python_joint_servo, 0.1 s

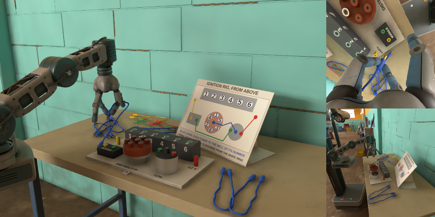R joints 102 -114 58 28 -59 89 -41, 508 9 167, 6 2 -100, -38 92 0, 9, tips 0 -13 156, 98 0 155, 0 15 157, -98 0 156. Torso joints 570. Base. Camera -135 -1112 529, 62 74 -27, 76 -65 -2
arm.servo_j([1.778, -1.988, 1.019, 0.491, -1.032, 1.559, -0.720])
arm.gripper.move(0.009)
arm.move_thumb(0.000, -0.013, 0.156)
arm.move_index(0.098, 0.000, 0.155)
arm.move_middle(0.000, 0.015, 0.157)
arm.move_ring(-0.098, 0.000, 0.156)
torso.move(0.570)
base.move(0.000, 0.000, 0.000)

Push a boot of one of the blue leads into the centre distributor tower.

arm.servo_j([1.904, -2.079, 1.026, 0.470, -0.863, 1.536, -0.985])
arm.gripper.move(0.000)
arm.move_thumb(0.000, 0.005, 0.145)
arm.move_middle(0.000, -0.013, 0.138)
